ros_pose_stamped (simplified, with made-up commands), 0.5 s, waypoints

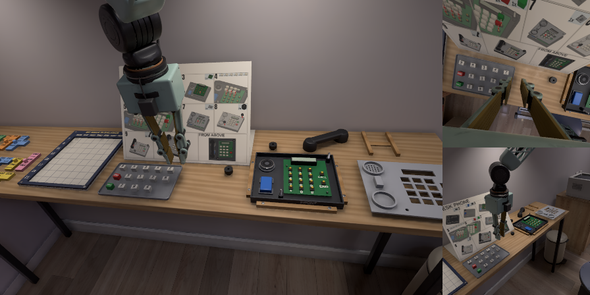R 749 -586 92, -1 -7 -100, -100 -8 1, 26. Camera 480 -83 520, 21 -77 -61, -98 -18 -11
pose: {position: {x: 0.7486, y: -0.5859, z: 0.0922}, orientation: {x: 0.735, y: -0.677, z: 0.021, w: 0.028}}
gripper: {position: 0.0264}

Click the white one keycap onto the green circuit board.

pose: {position: {x: 0.8576, y: -0.5658, z: 0.0758}, orientation: {x: 0.748, y: -0.664, z: 0.002, w: 0.002}}
